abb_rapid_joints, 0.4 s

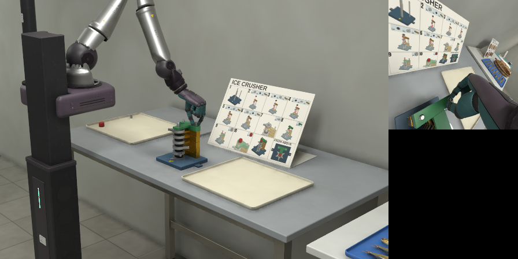R joints 10 41 -35 127 -26 -20 50, 372 -286 162, 0 0 -100, 59 -81 -1, 2, tips 16 35 124, 16 58 125, 7 45 63, -10 43 56, -22 42 51. Torso joints 860. Base. Camera -1142 -1862 813, 66 69 -30, 72 -69 0
MoveAbsJ [10.1,41.1,-34.9,126.9,-25.7,-19.9,50.2], vmax, fine, tool0;
g_MoveTo 1.6;
Set_thumb [15.7,35.1,124.3];
Set_index [15.8,58.3,125.3];
Set_middle [6.6,45.0,62.8];
Set_ring [-9.7,42.6,55.9];
Set_little [-22.0,42.0,50.8];
Set_torso [860.0];
Set_base [0.0,0.0,0.0];

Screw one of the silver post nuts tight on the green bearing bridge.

MoveAbsJ [-15.2,56.8,-52.8,113.7,11.4,24.0,79.3], vmax, fine, tool0;
g_MoveTo 0.0;
Set_thumb [17.0,44.8,121.4];
Set_index [16.8,51.0,122.4];
Set_middle [6.6,44.5,63.1];
Set_ring [-9.8,42.8,55.6];
Set_little [-21.7,42.0,50.8];
Set_torso [861.6];
Set_base [-0.1,-0.1,0.0];
